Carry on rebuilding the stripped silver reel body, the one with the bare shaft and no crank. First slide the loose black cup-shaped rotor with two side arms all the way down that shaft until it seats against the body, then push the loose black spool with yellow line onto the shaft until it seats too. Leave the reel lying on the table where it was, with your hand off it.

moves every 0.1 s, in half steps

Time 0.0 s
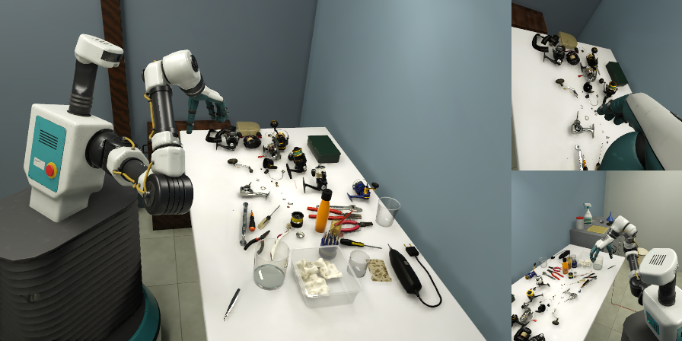C532 R469634534500600500556500583096t515488623i521606624m504606625r487607622l472604602e455644459

R496494501
hold
Ri501500500r500489501l500498501
Ri502500500m501500500r500458494l502476507
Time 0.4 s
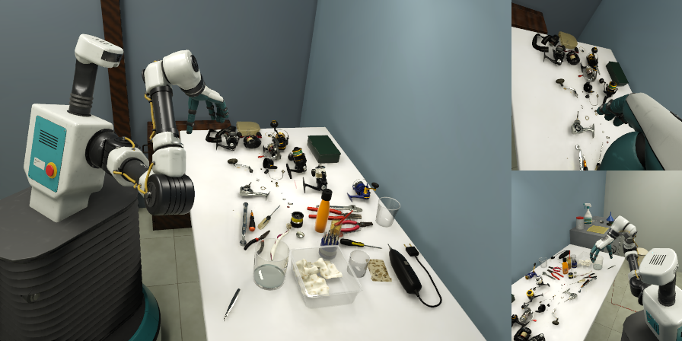C532 R469634534500600500556500583096t515488623i522605624m504606625r487599622l472602603e455644459

Ri502500500m502500500r502437467l506446496
Rm502500500r503450448l507439468
Rl505462455
Rl501489465
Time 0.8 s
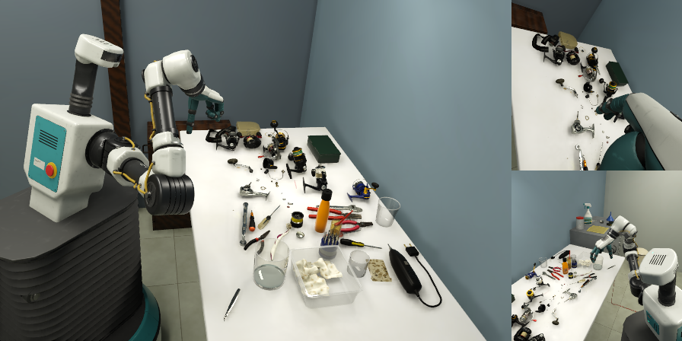C532 R469634534500600500556500583096t515488623i523606624m506606625r490540575l479538577e455644459

Rl500500486
Rr500501495l501500495
R496490501l501501496e504500502
R494480499l500501497e510492503
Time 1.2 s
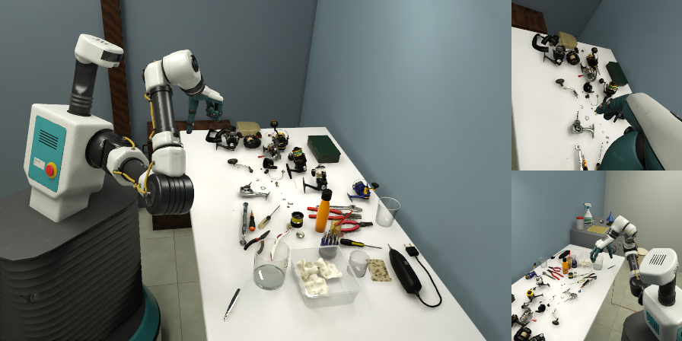C532 R469634534500600500556500583096t515488623i523606624m506606625r490540567l479538561e455644459

R493466498502500499500r500500499l500501499e520486507
R490454497e540482517
R492446499e543474521
R488430494503500498500e540470520
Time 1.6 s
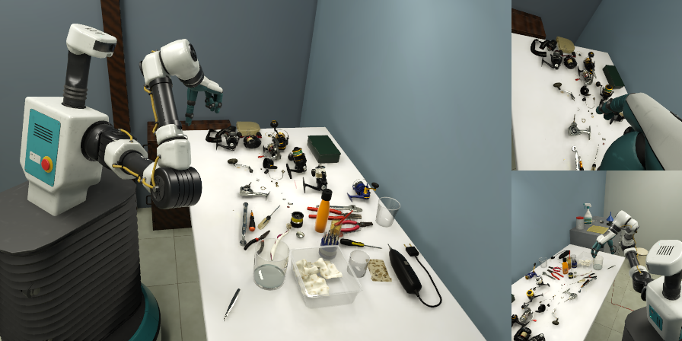C532 R468626533501600501556499583096t515488623i523606624m506606625r490540566l479539560e459639460

R484416485505500496500e528466511
R477412480505500494500e523466510
R476414478505500494500e508458497
R477420480504502495500e506456498
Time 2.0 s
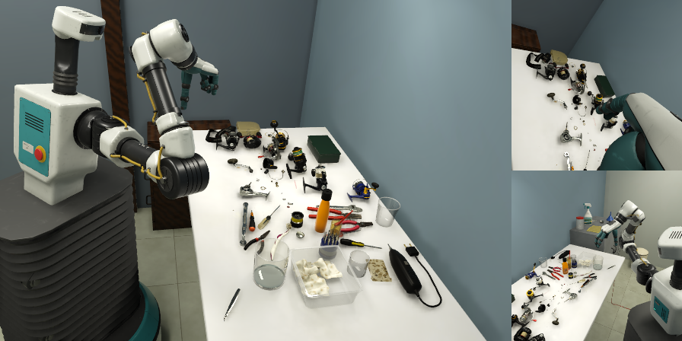C532 R465611529504600508555491583096t515488623i523606624m506606625r490540566l479539560e463632461

R477418480504502495500e490450483
R478420481502502496500e493452488
R480422483502502496500e497452492
R479426486502500496500e504454499
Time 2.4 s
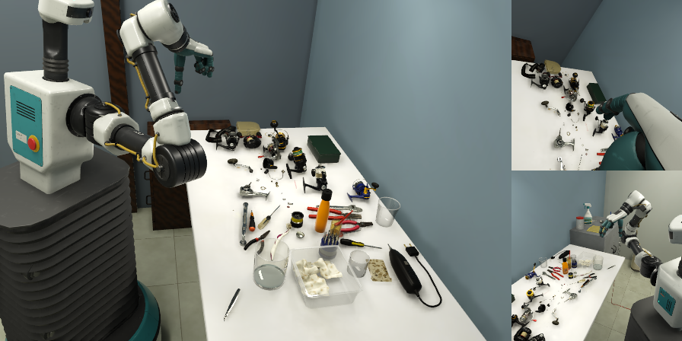C532 R463597524507599513555485582096t515488623i523606624m506606625r490540566l479539560e462622459

R479424486502500496500e496452491
R481426484502500496500e496452491
R481426484500502497500e496452491
R482428486500502497500e496452491
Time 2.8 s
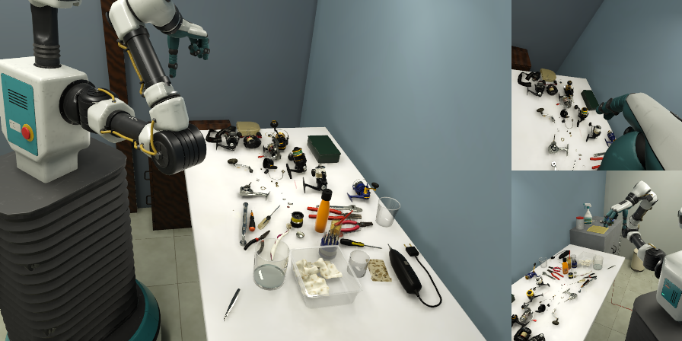C532 R460585520510598516554481582096t515488623i523606624m506606625r490540566l479539560e461612457

R483428488500502497500e494452489
R483428488500502497500e496452491
R483432490500502497500e496452491
R484438492500502497500e488450484
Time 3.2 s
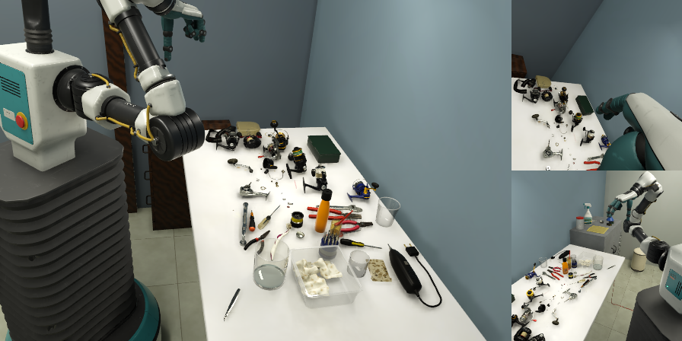C532 R458573517512597519554478581096t515488623i523606624m506606625r490540566l479539560e461602456

R488450497e483454480
R490466500499500498500e486470485
hold
hold
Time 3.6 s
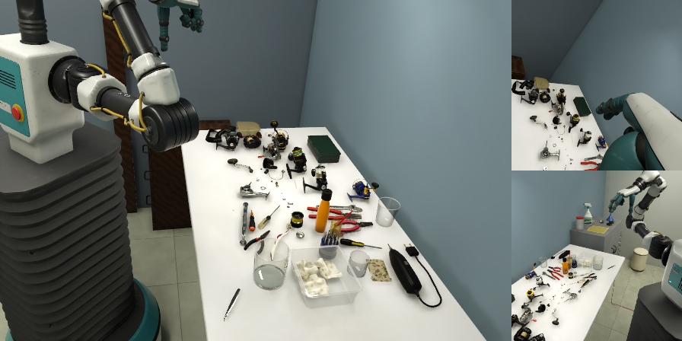C532 R456568516513597519554477581096t515488623i523606624m506606625r490540566l479539560e458595453

hold
hold
hold
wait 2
R500492507
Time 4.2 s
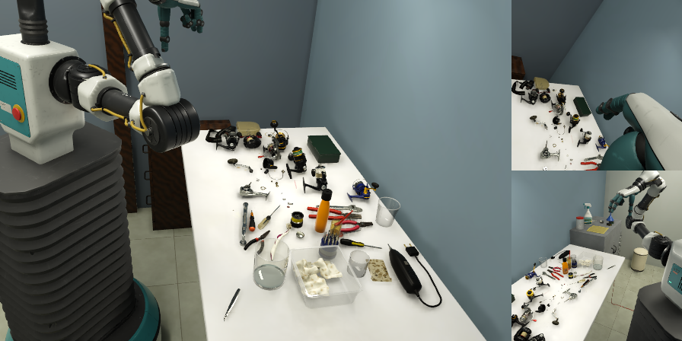C532 R457568516513597519554477581096t515488623i523606624m506606625r490540566l479539560e458596453

R502490513498498501500
R507490522498494501500
R511490529498492501500
R516490535498490501500
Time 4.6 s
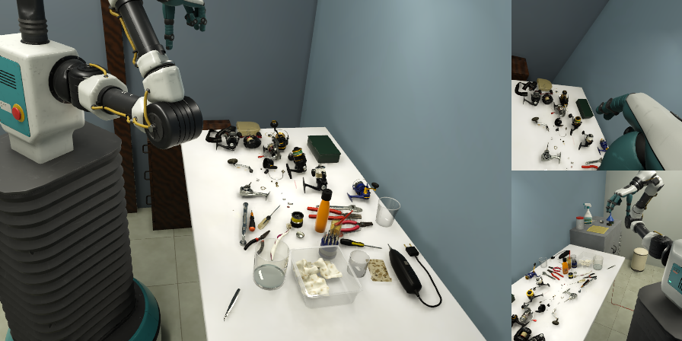C532 R459568520511598518551479583096t515488623i523606624m506606625r490540566l479539560e460594455

R521492542500490503500
R526492548500488503500
R531496555500486503500e517498520
R535498561500484503500e521500524
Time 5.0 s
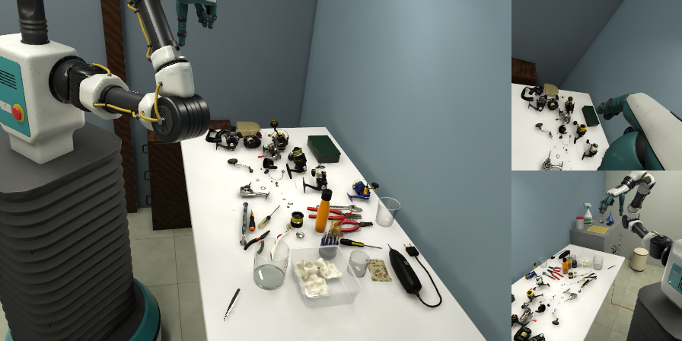C532 R464568527508598518545480587096t515488623i523606624m506606625r490540566l479539560e463594458

R540504567501484504500e520502527
R544508572501484504500e521502529
R549518576501484504500e523506530
R553526578501486504500e523510530
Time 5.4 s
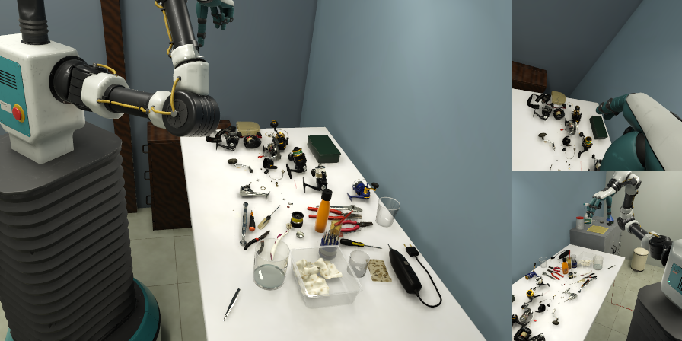C532 R473571540502598519536482592096t515488623i523606624m506606625r490540566l479539560e468594465

R558536581501486504500
R561548582502488506500
R564560582502488506500
R566570575501492504500
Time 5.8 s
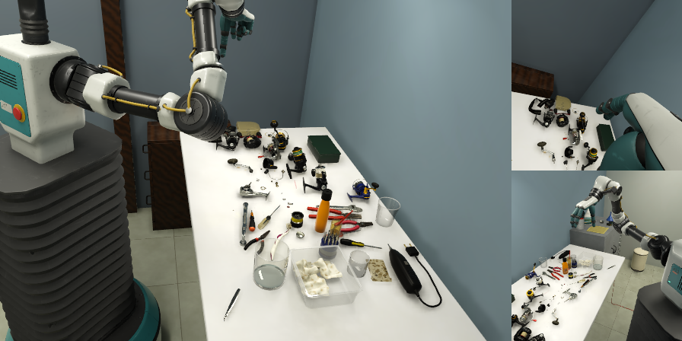C532 R487584557495598519527483595096t515488623i523606624m506606625r490540566l479539560e472599471

R565582574502492503500
R567596567501494502500
R565606557498496501500
R560616550498496501500
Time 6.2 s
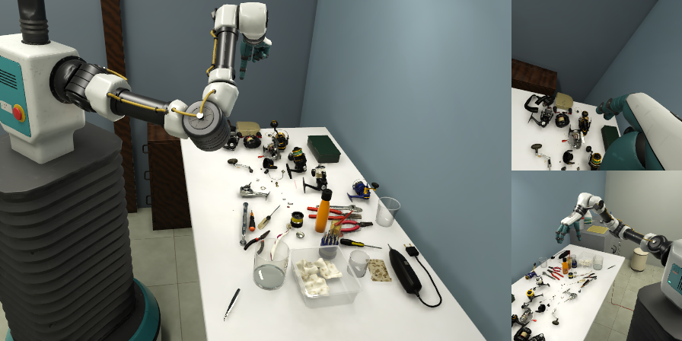C532 R499601568492598519524484596096t515488623i523606624m506606625r490540566l479539560e475607477

R557624543498498501500
R554634532497498500500
R547638520496500498500
R540638507493500498500
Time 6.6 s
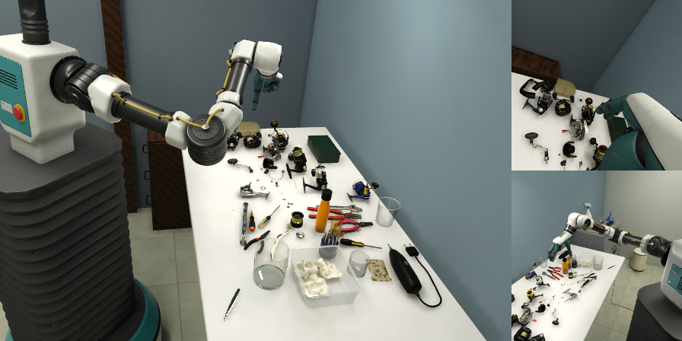C532 R511632575491598516522486596096t515488623i523606624m506606625r490540566l479539560e475617479

R533638498492502496500
R527634490492500496500
R521630482492500496500
R517622475492500496500
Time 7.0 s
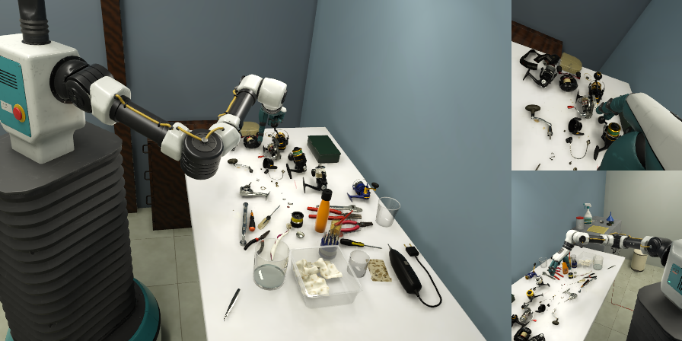C532 R517659572492599511522491597096t515488623i523606624m506606625r490540566l479539560e472627479

R509614471492502496500
R505602466492502496500
R502592466492500496500
R499578468492500496500
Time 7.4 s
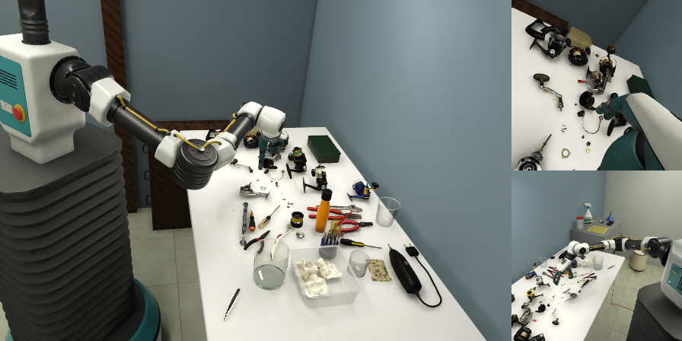C532 R518680565495600505523496597096t515488623i523606624m506606625r490540566l479539560e469632475

R497564472492500496500
R497550475493500498500
R497536482
R496524488
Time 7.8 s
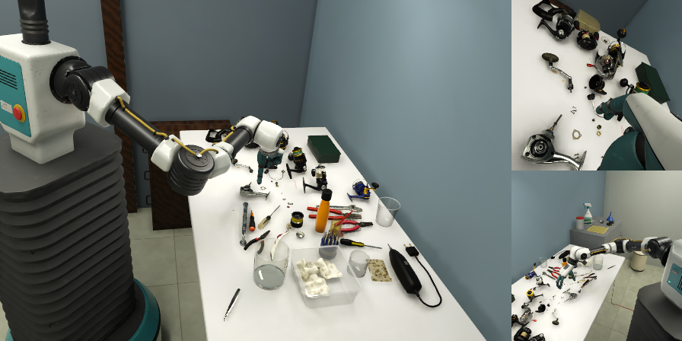C532 R518690561496600502522499597096t515488623i523606624m506606625r490540566l479539560e466636474

R497510492499500498500
R498500497
hold
hold
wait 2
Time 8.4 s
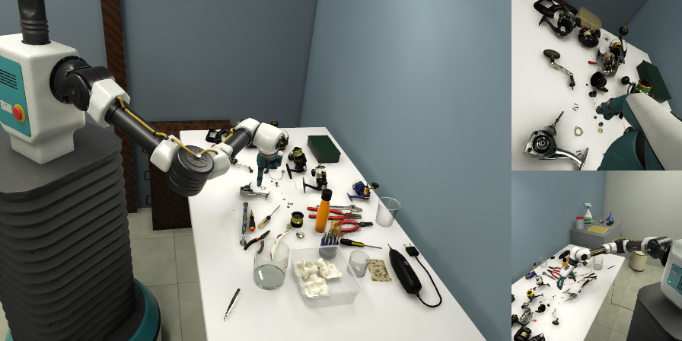C532 R518691560497600501522500597096t515488623i523606624m506606625r490540566l479539560e466636473

R496494501
R496492501
hold
hold
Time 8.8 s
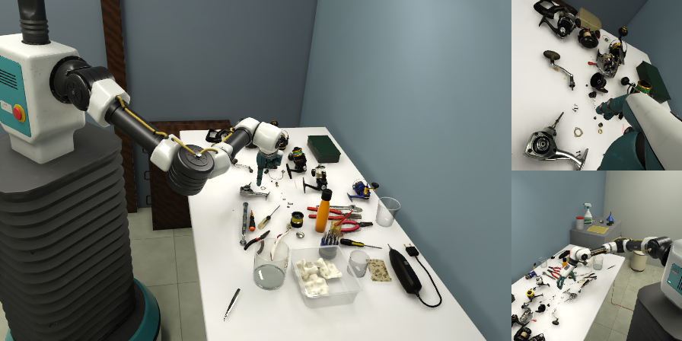C532 R518690560497600501522500597096t515488623i523606624m506606625r490540566l479539560e466635473

hold
R496508501t500509501i500487501m500491500
R496518501t500512501i500485501m500488500
R494526499t500513501i501487500m500488500
R494526499t500512500i501489500m500488500
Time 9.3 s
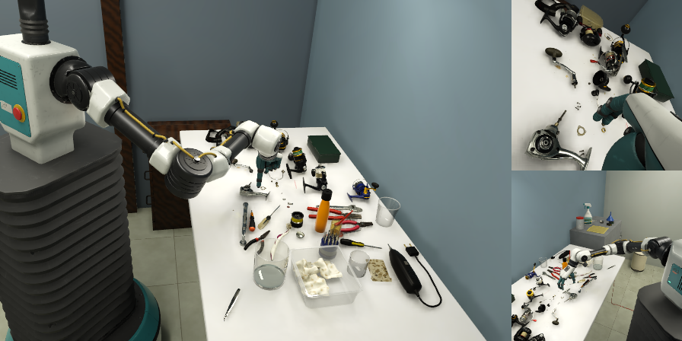C532 R517694560496600501522500597079t515499624i523591625m506595625r490540566l479539560e465639474

R497526500t500513500i500488500m500488500
R497524500497498500500t500512500i500488500m500488500
R496524501t500512500i500488500m500488500
R497526500t500510500i500495500m500488500
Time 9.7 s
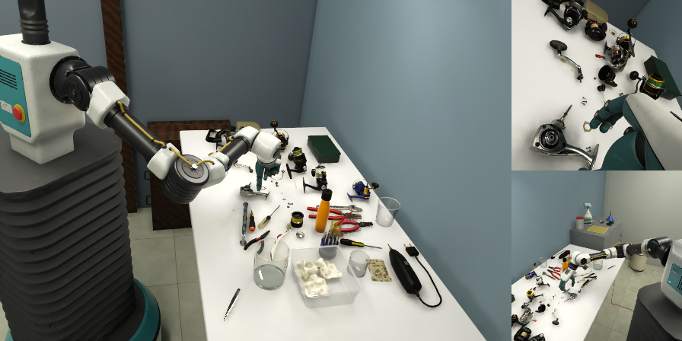C532 R517699560496600500522501598049t515514624i524576625m506580625r490540566l479539560e462645476

R497526500t500508500i500495500m500495500
R497526500t500502500m500495500
R497524500t500499500i500499500m500499500
R497524500t500504499i500497499m500496499r500500499l500500499
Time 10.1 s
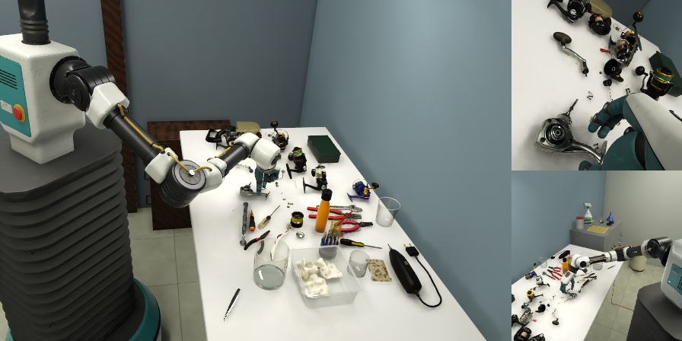C532 R517705560496600500522501598037t515520624i524572625m506572625r490540566l479539560e460649478

R497522500t500501500i500499500m500499500r500499500l500500499
R497520500t500505499i500497499m500497499r500500499
R498516501t500500501i500501500m500501500r500500501l500500501
R498514501
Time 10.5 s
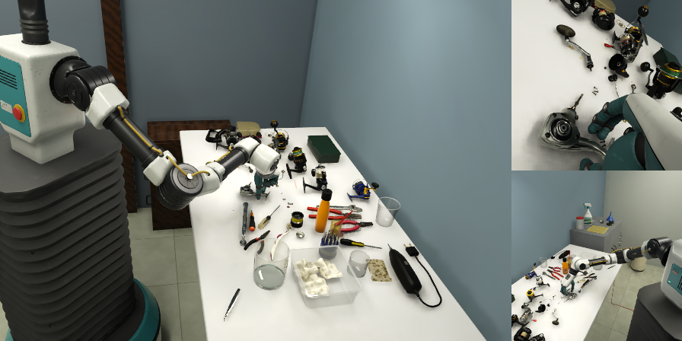C532 R517710560496600500522501598031t515524624i524569625m506570625r490540566l479539559e458653480

R497508500i500502501
hold
Rt500500499r500500499
Rm501500501
Rt500499500
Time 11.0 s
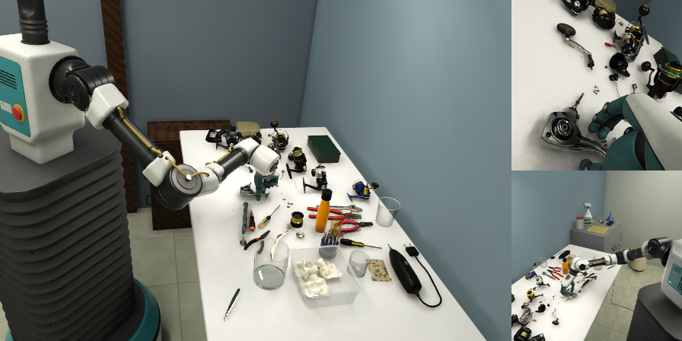C532 R517711560497600500522501598033t515523624i524571625m506571625r490540566l479539560e458654481

Rt500504500i500495500m500496501
Ri500495500
Rt500505500i500494500m500495500
Rt500504500i500494500m500495500
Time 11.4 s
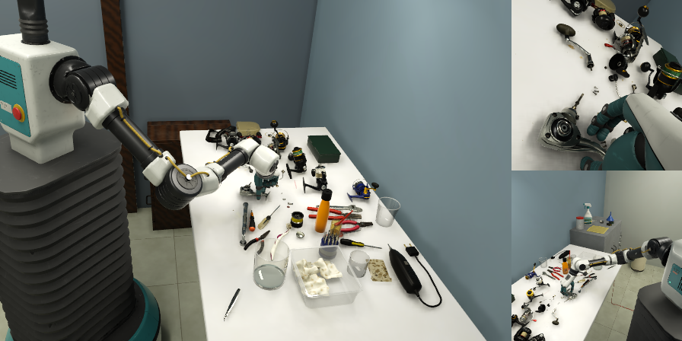C532 R517711560497600501521500598026t515526624i524566626m506567625r490540566l479539560e458654481

R498504497t500504500i500494500m500496500
Rt500504500i500494500m500496500
Rt500504500i499493499m500495500
Rt500504500i499492499
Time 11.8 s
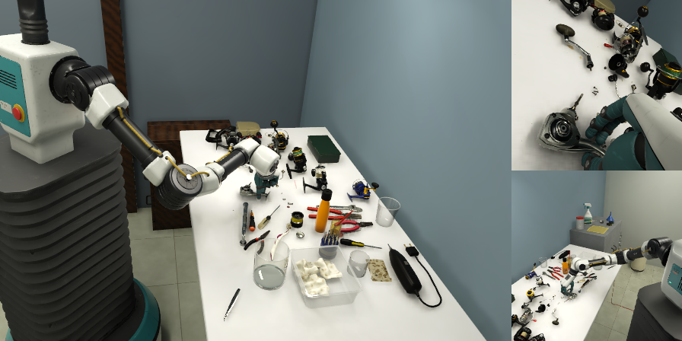C532 R517710560497600501522500598016t515530624i524562626m506562625r490540566l479539560e458653481

Rt500504500i499493499m500495500
Rt500499500i500495500m500495500
Rt500506498i499496499m500498499l500500499
Rt502521493i498491496m499493496r500500498l500500498
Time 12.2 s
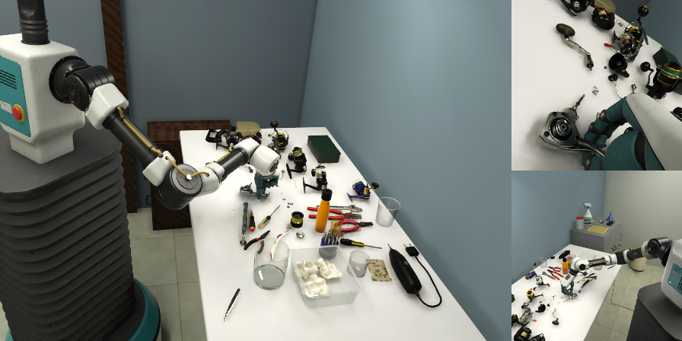C532 R517710560497600500522500598011t515531625i524556626m506558625r490540566l479539560e458654481

Rt504534485i497485493m499488493r500500497l501500497
Rt505536483i496482492m499485492r500500497
Ri496481491m499484492r500500497l501501497
Rt504521488i497486493r500500497
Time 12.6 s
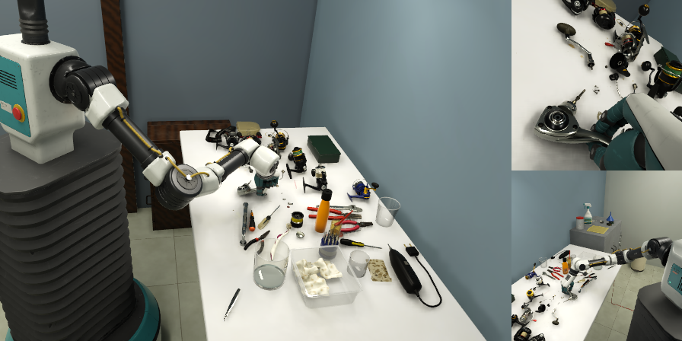C532 R517711560497600500522500598000t515547619i521552624m506551621r490540563l479539557e458654481

Ri499484493r500500497l500500498
Rr500500497l500500498
Rt506522488l500500498
R497500500i502483492r500501497l500501498
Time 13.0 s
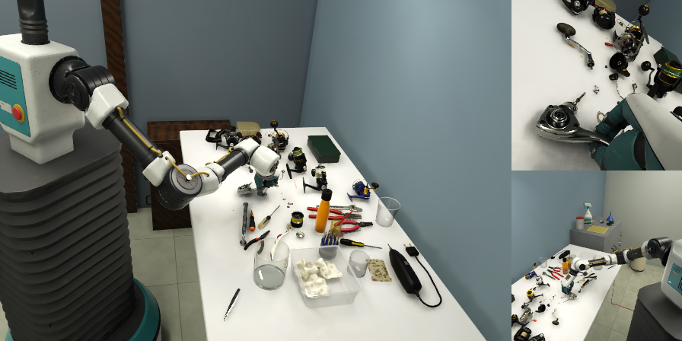C532 R517711560497600500522501598000t514547619i518553624m504550621r491540559l479540554e458654481

R497490500m501491495l500501498
R497476500i501482492
R498452501t505522488m500490495r499501499l500501499
R497438500t503516492i500485494m499492497l500501499
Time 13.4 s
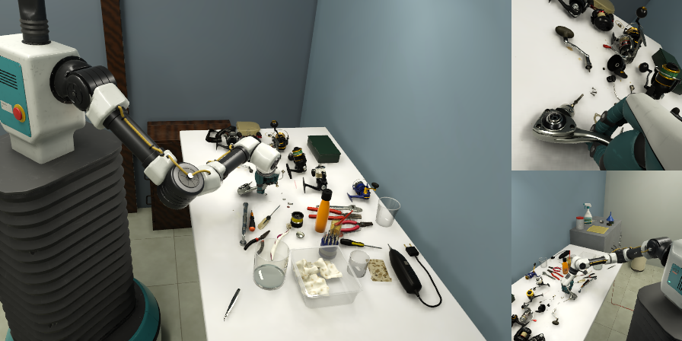C532 R517707560496600500522501598000t516548620i522553625m507550622r490541557l478541552e459651479

R496452501t502513495i499487495m498494498r499501499
Rt502517492i497486494m498492496r500502499
Rt502521489i495485493m498491495
Rt504524486i494483492m499490494
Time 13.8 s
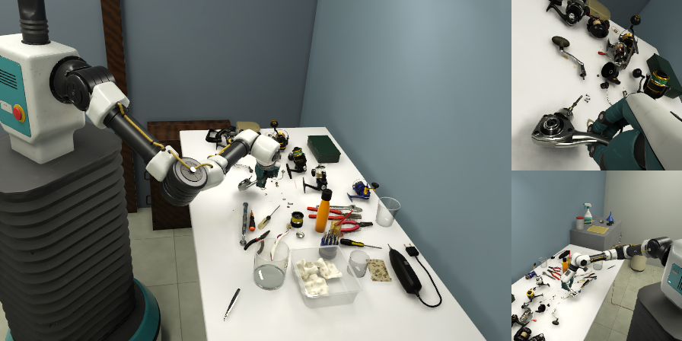C532 R517702560497600500522501598000t516548620i525551625m505548622r490543556l478542551e461646477

hold
Rt502513493i497498498m501492493
Rt505526483m498488490
Ri497496498m499488492
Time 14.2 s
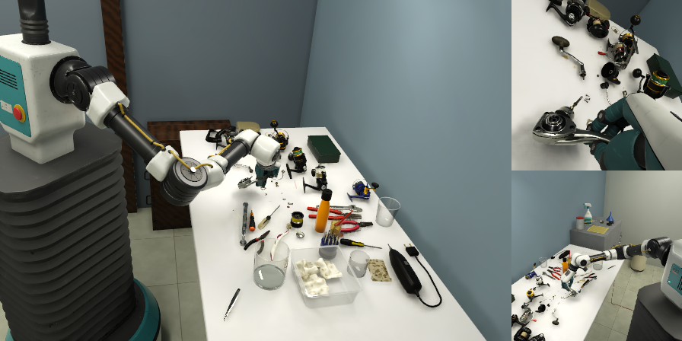C532 R517702560497600500522501598000t516554618i526553625m505542617r490543556l478542551e461646477

Rt506521486i496493497m500495497
Rt505516489i495490496m500500502
Rt506516489m500502502
Ri496490495m500502502
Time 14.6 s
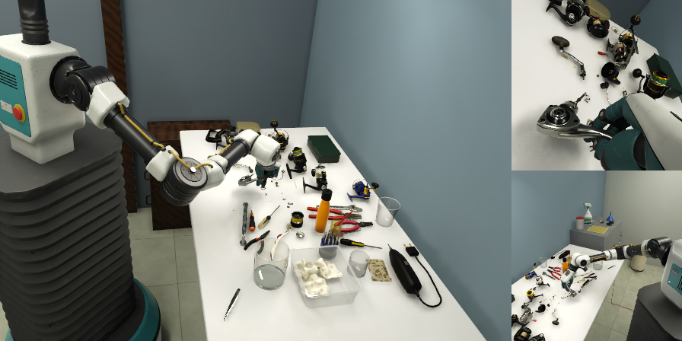C532 R517702560497600500522501598000t516558616i525556625m505541617r490543556l478542551e461646477

hold
hold
hold
R494490515500512503500i497491496
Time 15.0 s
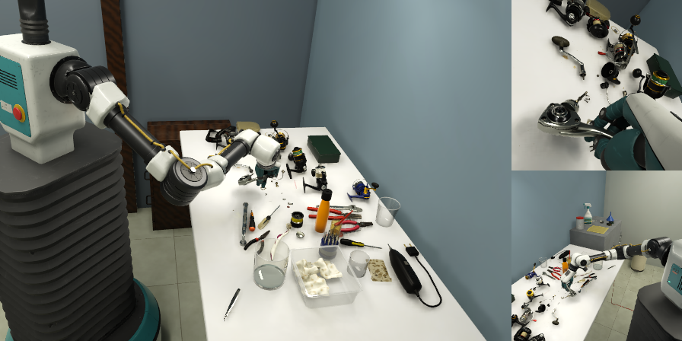C532 R517702560497600500522501598000t517559615i525556625m505542618r490543556l478542551e461646477

R491488532499526506500i497492497
R485486551499540508500t507517488i497493497
R483488560497548510500t507518486i497494497
R480488570497554510500t507519485
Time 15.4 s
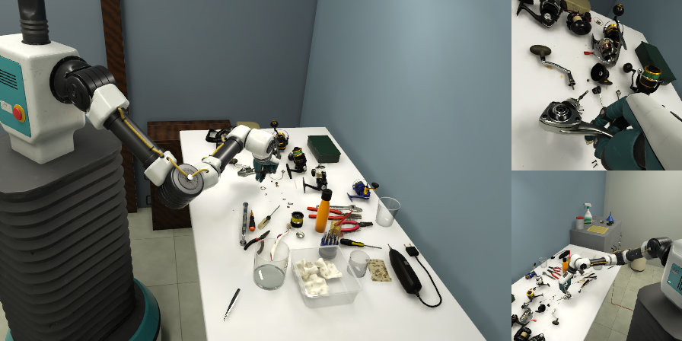C532 R515700568491600500544504590000t517560615i524558625m505543618r490543556l478542551e457656485

R479492573496558511500t507519485i497493497
R480502574496560511500
R481512572496558511500
R481518559497548510500
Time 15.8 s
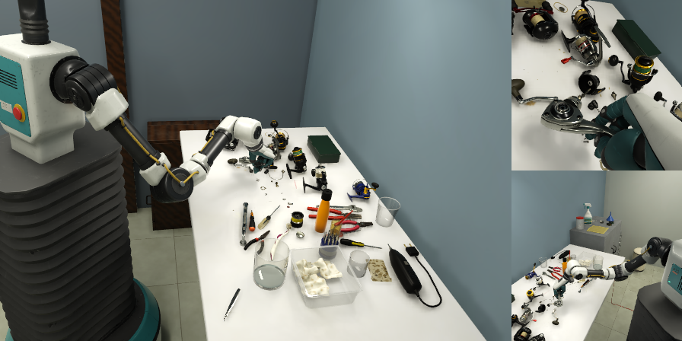C532 R512700581485599502572509569000t517562614i524560625m505543618r490543556l478542551e448670508

R485520544498536507500
R491512522498520504500
hold
R498496501
